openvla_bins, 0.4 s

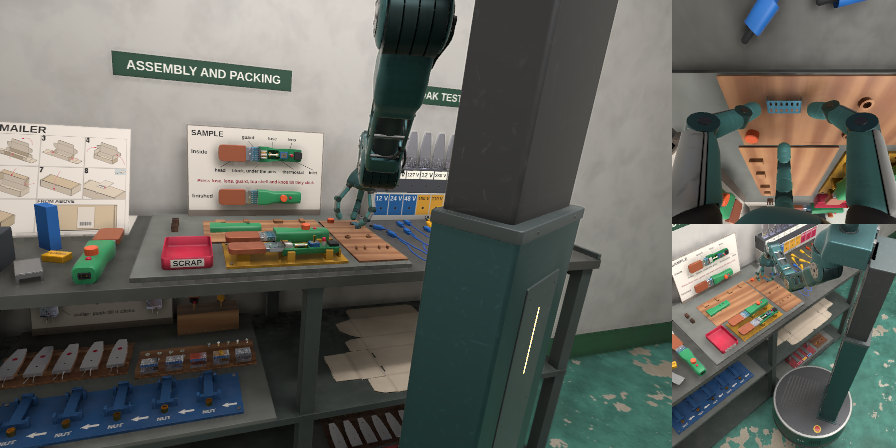R 49 -21 1244, -28 94 20, -18 15 -97, 63, tips 0 -40 153, 34 20 152, -34 20 152. Base. Camera 357, 8 -96 -27

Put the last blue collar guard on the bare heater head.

127 135 130 128 128 128 109 128 128 128 128 128 128 128 128 128 128 128 128
